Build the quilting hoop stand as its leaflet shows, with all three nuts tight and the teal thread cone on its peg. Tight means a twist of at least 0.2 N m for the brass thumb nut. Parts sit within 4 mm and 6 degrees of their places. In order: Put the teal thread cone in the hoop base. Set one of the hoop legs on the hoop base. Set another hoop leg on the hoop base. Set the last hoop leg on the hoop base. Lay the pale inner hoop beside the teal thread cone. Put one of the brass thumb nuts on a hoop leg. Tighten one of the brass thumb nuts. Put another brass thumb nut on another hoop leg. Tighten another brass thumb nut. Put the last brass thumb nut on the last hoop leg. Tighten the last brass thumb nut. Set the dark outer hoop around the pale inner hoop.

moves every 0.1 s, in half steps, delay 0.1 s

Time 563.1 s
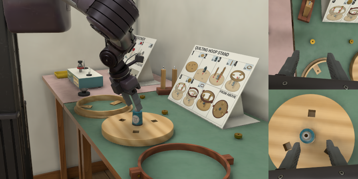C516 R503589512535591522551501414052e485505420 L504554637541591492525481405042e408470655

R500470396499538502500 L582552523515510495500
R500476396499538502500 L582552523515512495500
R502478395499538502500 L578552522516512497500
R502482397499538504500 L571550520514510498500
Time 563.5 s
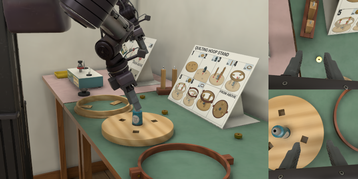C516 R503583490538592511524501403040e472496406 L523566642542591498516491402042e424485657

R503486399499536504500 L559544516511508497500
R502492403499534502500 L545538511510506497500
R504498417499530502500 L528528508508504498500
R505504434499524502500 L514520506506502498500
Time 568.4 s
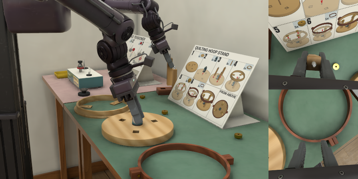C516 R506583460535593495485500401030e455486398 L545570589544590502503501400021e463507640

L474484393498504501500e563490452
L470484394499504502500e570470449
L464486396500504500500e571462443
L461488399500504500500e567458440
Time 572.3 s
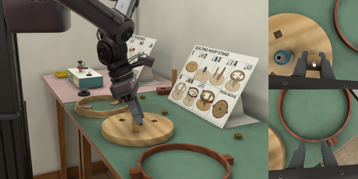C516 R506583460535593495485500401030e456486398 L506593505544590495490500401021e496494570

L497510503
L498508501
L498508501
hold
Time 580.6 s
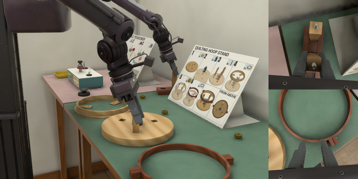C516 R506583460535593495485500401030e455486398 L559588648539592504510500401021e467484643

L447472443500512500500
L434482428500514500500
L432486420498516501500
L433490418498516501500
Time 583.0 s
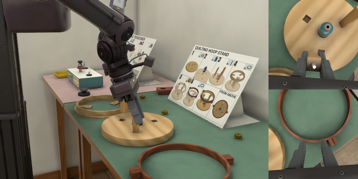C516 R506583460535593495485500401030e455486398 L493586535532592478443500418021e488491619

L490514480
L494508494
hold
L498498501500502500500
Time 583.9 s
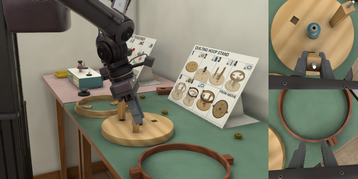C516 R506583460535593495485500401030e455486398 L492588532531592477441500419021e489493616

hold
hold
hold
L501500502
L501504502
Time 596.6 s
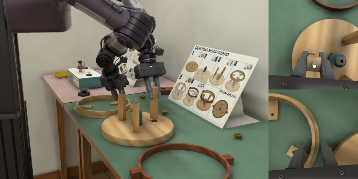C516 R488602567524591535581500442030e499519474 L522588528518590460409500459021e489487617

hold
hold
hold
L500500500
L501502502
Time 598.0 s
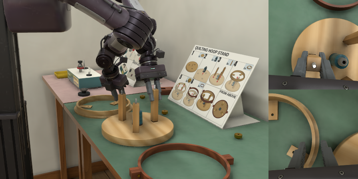C516 R488602567524591534581500442030e499519474 L523590528517590460409499459021e490488616

L498508499
L498508499
L498508499
L498510499
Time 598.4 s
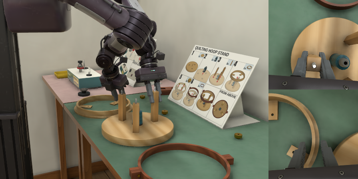C516 R488602567524591534581500442030e499519474 L523592528517590460409499459021e490489615

L498510501
L498510501
L498510499
L498510499
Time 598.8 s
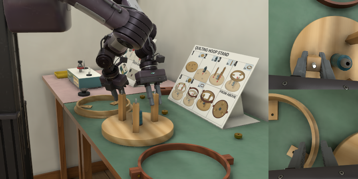C516 R488602567524591534581500442030e499519474 L523595528517590460409499459021e490491615

hold
L498502501
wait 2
L498498499
hold
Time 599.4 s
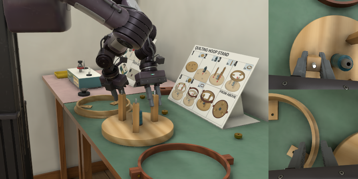C516 R488602567524591534581500442030e499519474 L523595528517590460409500459021e490491615

hold
hold
R504516505 L498500499500500500515
R508536512
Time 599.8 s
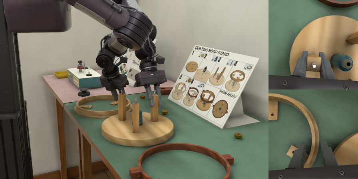C516 R489604568524591534581500442030e499519474 L523595528517590460409500459021e490491615

R511544515
R510542514
R507534510
R504522507500502500470 L499498498
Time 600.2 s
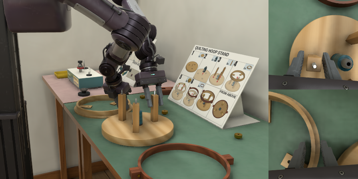C516 R492614571524591534581500442030e498521478 L523595528517590460409499459036e490491615

R503510503
R501504502
hold
hold
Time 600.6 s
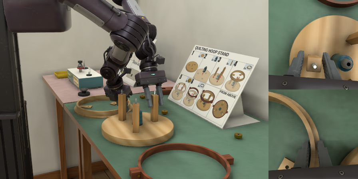C516 R492615572525591534581500441008e497522479 L523595528517590460409499459036e490491615

hold
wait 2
L495488506
R496496499 L493478511
R498486499 L490464516
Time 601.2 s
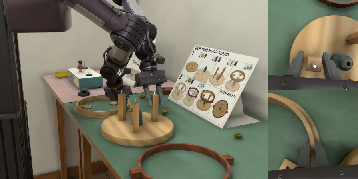C516 R492615572525591534581500441008e497522480 L522593529517590460409499459036e489490616

R498468499 L492452521500502500510
R501440496502504499500 L506438527502502501500
R502416491502510499500 L525432534507500502500
R504402484501512502500 L554446540507490502500
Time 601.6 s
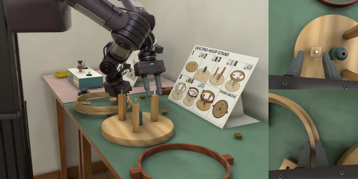C516 R492605571526590534580499439008e499520477 L523582534517591461409500460047e487481622

R506400477501512502500 L577466548505480503500
R513402467500514500500 L586478555502474501500
R518406455500514500500e515474481 L581482561502470501500
R520416442500512500500e531444472 L561486569502468501500
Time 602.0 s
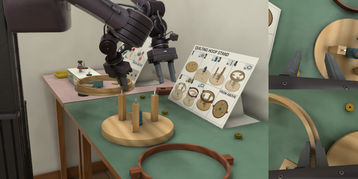C516 R494584566529590531574500432008e501516473 L540575546521592467416500446046e486478624

R522426428500512500500e540416459 L535492573502466501500
R524442415498514501500e536404445 L508498575502464499500
R528454408498514501500e527398429 L491502574502462499500
R529468403501512502500e507404414 L477508576502464499500
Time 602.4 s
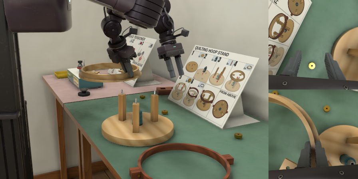C516 R500570550532590528567500426008e509496462 L546574563528593475434500425046e480478632

R531478401501512502500e488440399 L467510579500464500500
R532488398501514502500e469472392 L461510579500464500500
R534496398500514500500e458486387 L459510579502464499500
R532504400500512500500e445496389 L459510579502464499500
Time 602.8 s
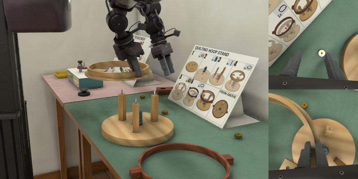C516 R508566528534591525559500419008e504487438 L539576581534593484457500410046e468479643

R531510401500512500500e433506395 L457512580500464500500
R528516406500512500500 L457514578500464500500
R528520414502512501500 L459514577500464500500
R523522430502510501500 L457520573500464500500e454502522
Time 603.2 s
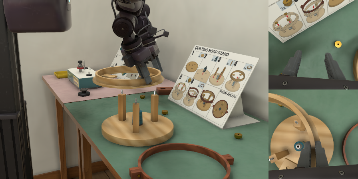C516 R515569507536591521552499414008e489488417 L530579598537593494484500401046e454480650

R517522447502508499500 L458526569500464500500
R510522465500506500500 L460534562500462500500
R505518482500504500500 L457544557501464502500
R500510494 L457556551501466502500
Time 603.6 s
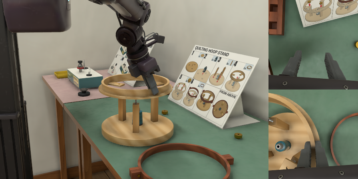C516 R519574497537591519547500412008e482488411 L520587615537593505516500401046e446482654

L455564543501468502500
R498498499 L459562531500474500500
L468552520500480500500
L478538511500486500500
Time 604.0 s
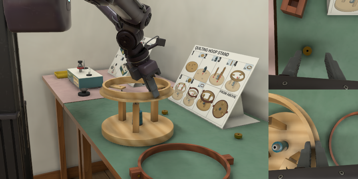C516 R519575496537591519547499412008e481489411 L512601622534593513536500407046e445487654

L485526505500490500500
L492512500
hold
hold
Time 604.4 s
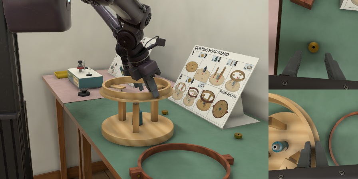C516 R519575496537591519547500412008e482489411 L510605623533593514540500408046e445488653

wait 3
R498498501
hold
R498498501
hold
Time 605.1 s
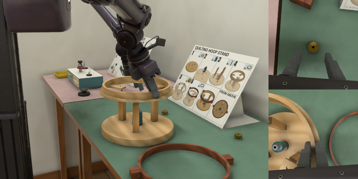C516 R519575497537591519547500412008e482489411 L510605623533593514540500408046e445488653

hold
R496498499502502501500
R496502499502504501500
R498506501502506501500
R498508501
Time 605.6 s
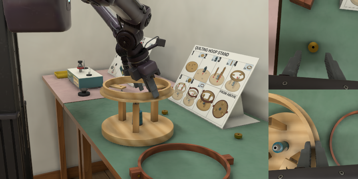C516 R519576497537591519544501410008e482489412 L510605623533593514540500408046e445488653

R498506501
R498506499
R498506499
R498506499
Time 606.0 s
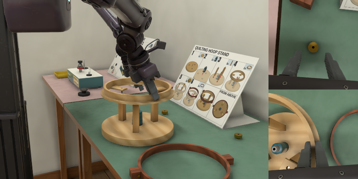C516 R519578497537591519544501410008e482490412 L510605623533593514540500408046e445488653

R498508499
R498508499
R498508499
R498510501
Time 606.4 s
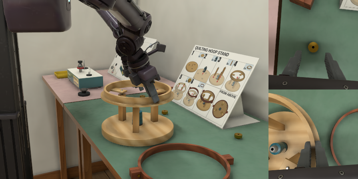C516 R519580497537591519544500410008e482491412 L510605623533593514540500408046e445488653

R496510501
R496508499
hold
hold
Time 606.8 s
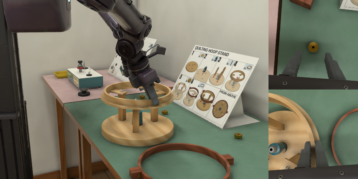C516 R519582497537591519544501410008e482492412 L510605623533593514540500408046e445488653

R498498499
hold
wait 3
R498500499500500500515 L502516501
L509532503
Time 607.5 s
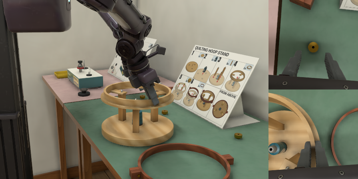C516 R519582497537591519544501410008e482492412 L510605623533593514540500408046e446489653

L512540505
L514540504
L509532503
L505520503500500500467
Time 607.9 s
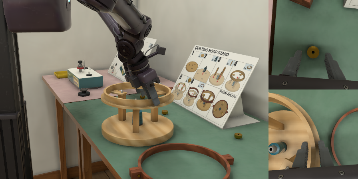C516 R519582497537591519544501410023e482492412 L513615624533593514540500408046e452493650

L501510502
L500502500
hold
R500498500
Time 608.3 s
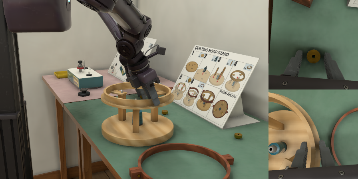C516 R519582497537591519544501410023e482492412 L514616625533593514540500408026e453494649

hold
hold
hold
hold
R493490496 L500486500
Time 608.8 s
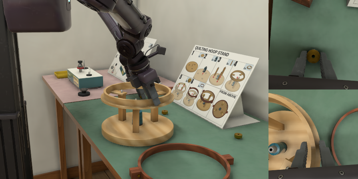C516 R519581497537591519544501410023e482492412 L514616625533593514540500408026e453494649

R488478493 L498468494500502500500
R481464491 L494448473500512500500
R484454488499502498500 L487434450500526500500
R519458480501506498500 L485430429502532499500
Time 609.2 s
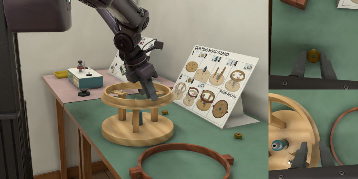C516 R517573495538591519543500410023e480489410 L512604617535593510527500404026e448489652

R557470474501508498500 L483434415500534500500e501478502
R587488478499508498500 L483438409500534500500e510480499
R600506486499510498523 L485442408500536500500e517486493
R603518494501510498500 L482444407500536500500e523488493
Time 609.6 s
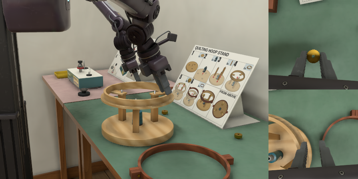C516 R534572491540590516537500407023e482487411 L509592599536593502504500400026e449485652

R601522501501510498500 L480444408500534500500e533488490
R598526508501510498500 L478446406500534500500e543488483
R596530515501510496500 L477448404500534500500
R592536520501510496500 L479450402500534500500
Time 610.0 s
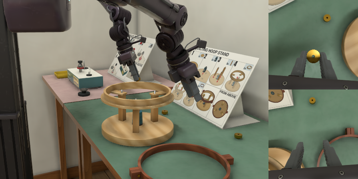C516 R557578493543589514530500405046e492490421 L505580579535593492477500403026e457483649

R589542525501510496500 L477454403501536502500
R588546528501512496500 L477456403498536501500
R580552530499510498500 L476458401498534501500e571482445
R570558531499510498500 L476462399500534500500e577480431
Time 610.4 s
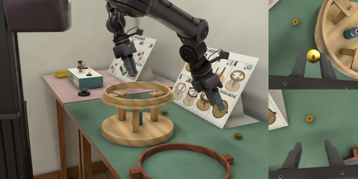C516 R577588499545589510522500402046e501497437 L501571557532593482452500412026e472480639

R559564528501510496500 L476470399500534500500e572486426
R541558519501508496500 L476484401500534500500
R527552513501506496500 L475500405500532500500
R517538507 L480520429500526500500
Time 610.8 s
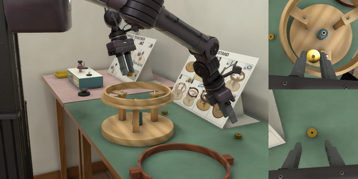C516 R588602503547588508516500401046e504505452 L496567535526594476431500428026e487479621

R507526504499502498500 L488534453500522500500
R501512502 L491536478498516501500
L494528495498510499500
L497514503
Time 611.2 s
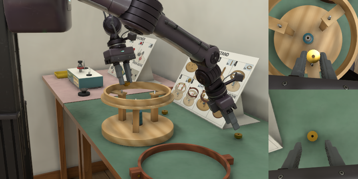C516 R589605504548587507515500401046e504507456 L495575528523593472422500437026e490484617

hold
hold
hold
L488502510
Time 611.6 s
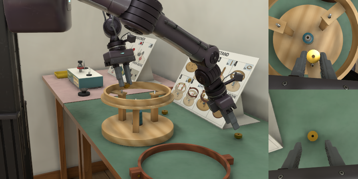C516 R589605504548587507515500401046e504507456 L495575529523593472422500437026e489484617

L479506521
R496498501 L478508523
L483508520
L489506512
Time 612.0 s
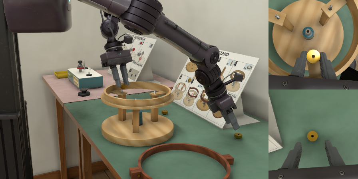C516 R589605504548587507515500401046e504507456 L491577533523593472422500437026e487486621

L495506504
L498506499
L499508498
L498510499
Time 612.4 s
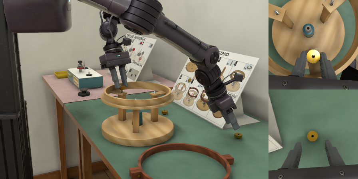C516 R589606504548587507515500401046e504507456 L491579533523593472422500437026e486487622

L496510501
hold
L498500501
hold
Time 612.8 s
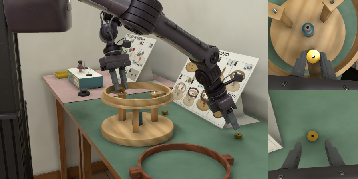C516 R589605504548587507515500401046e504507456 L491580533523593472422500437026e486488622

hold
L500500500500500500510
L500500500500500500508
hold
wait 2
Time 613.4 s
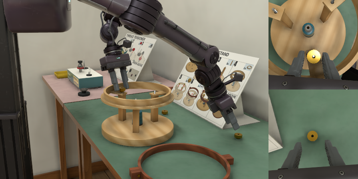C516 R589605504548587507515500401046e504507456 L491581533522593472422500437034e486488622

L496498499
L496500499506500505500
L498502499516500512500
L498502501524500518500
